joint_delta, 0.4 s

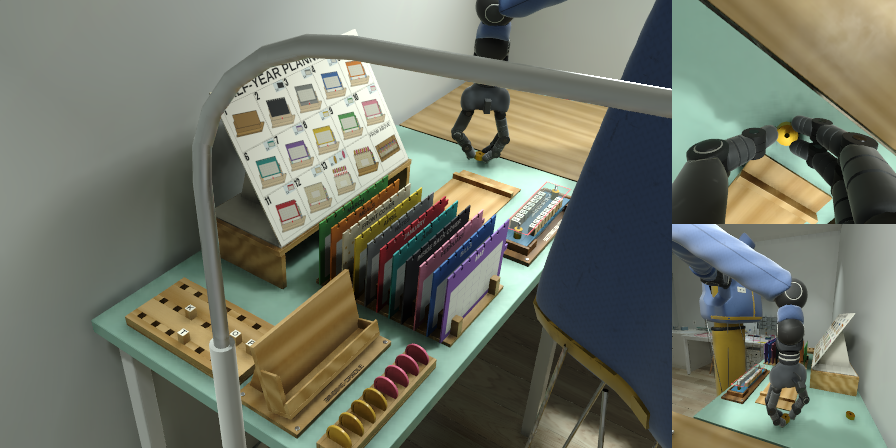R joints 94 40 -125 81 -58 8 -101, 848 -389 34, 0 1 -100, -59 -81 0, 14, tips 0 -18 175, 15 18 177, -15 18 177. Torso joints 813. Base. Camera -278 716 856, 71 -44 -56, -53 -85 0

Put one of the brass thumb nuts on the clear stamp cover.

R532567505630478451357486t500517493i500486495m500487495 T502 B500500500
